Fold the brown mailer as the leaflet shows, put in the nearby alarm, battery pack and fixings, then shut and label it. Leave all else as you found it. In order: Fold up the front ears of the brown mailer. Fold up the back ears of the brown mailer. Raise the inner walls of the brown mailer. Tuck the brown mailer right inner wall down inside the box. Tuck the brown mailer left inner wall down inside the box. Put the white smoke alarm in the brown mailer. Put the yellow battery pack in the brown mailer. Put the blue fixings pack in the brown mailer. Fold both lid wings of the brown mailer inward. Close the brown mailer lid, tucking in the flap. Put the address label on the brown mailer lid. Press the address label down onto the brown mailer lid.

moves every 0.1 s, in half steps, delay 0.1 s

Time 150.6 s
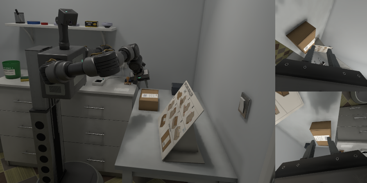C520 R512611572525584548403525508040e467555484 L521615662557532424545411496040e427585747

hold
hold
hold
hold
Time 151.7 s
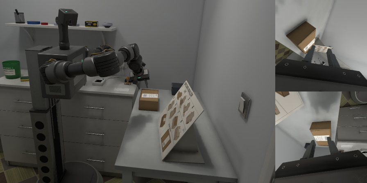C520 R512610572525584548403525508040e467554483 L521615662557532424545411496040e427585747

done
